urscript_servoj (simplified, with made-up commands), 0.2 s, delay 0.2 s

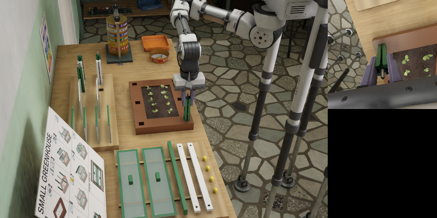R joints 41 98 -89 130 97 -86 -1, 578 150 122, 0 0 -100, 100 -1 0, 20. Torso joints 639. Base. Camera 877 1321 1013, -14 -78 -61, -99 17 1
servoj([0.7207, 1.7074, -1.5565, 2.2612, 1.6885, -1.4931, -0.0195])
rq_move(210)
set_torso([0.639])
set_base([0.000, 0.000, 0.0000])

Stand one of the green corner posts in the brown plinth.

servoj([0.7226, 1.7045, -1.5556, 2.2565, 1.6993, -1.4955, -0.0270])
rq_move(177)
set_base([0.000, 0.000, 0.0001])
